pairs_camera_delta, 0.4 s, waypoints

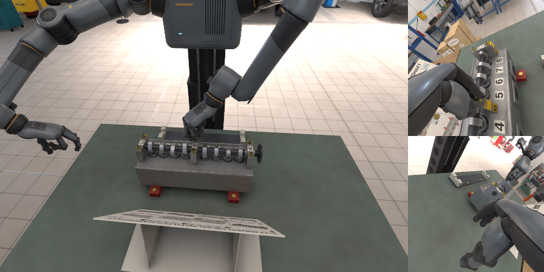R -495 42 717, 2 73 69, 97 -18 17, 72, tips 17 2 124, 28 91 125, 6 91 125, -13 40 67. L -30 -5 731, 3 72 69, 89 -33 31, 4, tips 17 -36 124, 24 -56 124, 6 -57 123, -14 -43 57. Base. Camera 704, -2 -72 -69

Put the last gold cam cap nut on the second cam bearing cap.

R: position x=+0 y=+0 z=+0 grip=-1 thumb thumb_x=+0 thumb_y=+0 thumb_z=+0 index index_x=+0 index_y=+0 index_z=+0 middle middle_x=+0 middle_y=+0 middle_z=+0 ring ring_x=+0 ring_y=+0 ring_z=+0 | L: position x=+0 y=+2 z=+2 grip=-4 thumb thumb_x=+1 thumb_y=-12 thumb_z=-4 index index_x=+0 index_y=+6 index_z=-2 middle middle_x=+0 middle_y=+6 middle_z=-3 ring ring_x=+0 ring_y=+0 ring_z=+0 | base forward=+0 left=+0 turn_left=+0.0
